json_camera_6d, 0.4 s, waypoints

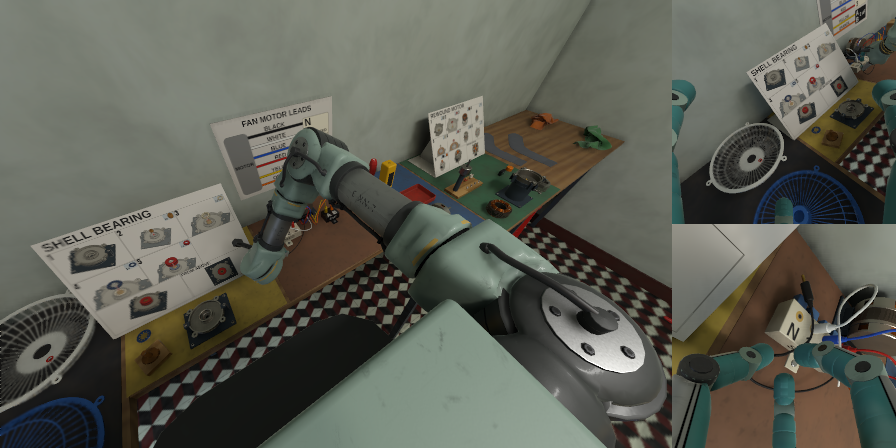R -214 74 757, -17 -8 98, 77 -64 8, 20, tips 0 -18 147, 15 9 146, -15 9 146. L -567 302 128, 2 -54 84, 98 -16 -13, 142, tips 0 82 147, 71 -41 147, -71 -41 147. Base. Head -33 48. Camera 676, 0 -67 -74
{"right": {"position": [-0.214, 0.074, 0.757], "rotation": [-0.619, -0.767, -0.171, 0.767, -0.637, 0.079], "gripper": 0.020, "thumb": [0.000, -0.018, 0.147], "index": [0.015, 0.009, 0.146], "middle": [-0.015, 0.009, 0.146]}, "left": {"position": [-0.567, 0.302, 0.128], "rotation": [-0.204, -0.824, -0.529, 0.979, -0.159, -0.129], "gripper": 0.142, "thumb": [0.000, 0.082, 0.147], "index": [0.071, -0.041, 0.147], "middle": [-0.071, -0.041, 0.147]}, "base": [0.000, 0.000, 0.000], "head": [-0.572, 0.829]}

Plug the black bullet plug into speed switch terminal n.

{"right": {"position": [-0.211, 0.074, 0.794], "rotation": [-0.475, -0.877, -0.064, 0.879, -0.471, -0.076], "gripper": 0.020, "thumb": [0.000, -0.018, 0.147], "index": [0.016, 0.009, 0.146], "middle": [-0.015, 0.009, 0.146]}, "left": {"position": [-0.568, 0.302, 0.129], "rotation": [-0.203, -0.824, -0.529, 0.979, -0.159, -0.128], "gripper": 0.142, "thumb": [0.000, 0.082, 0.147], "index": [0.071, -0.041, 0.147], "middle": [-0.071, -0.041, 0.147]}, "base": [0.000, 0.000, 0.000], "head": [-0.570, 0.829]}
